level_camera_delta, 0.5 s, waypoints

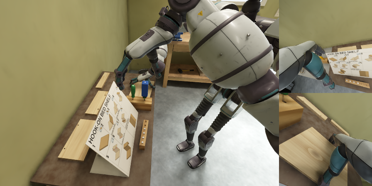R 34 721 975, 0 100 7, -99 0 12, 119, tips 22 -45 129, 30 158 132, 6 158 134. L 5 257 405, 0 100 0, 92 0 40, 119, tips 22 14 152, 30 -130 154, 6 -130 154. Base. Camera 727, 1 62 78, 100 -1 0

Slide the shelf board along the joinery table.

R500460500500500500500t499500500i500501499m500502498 L500500500 B500500500
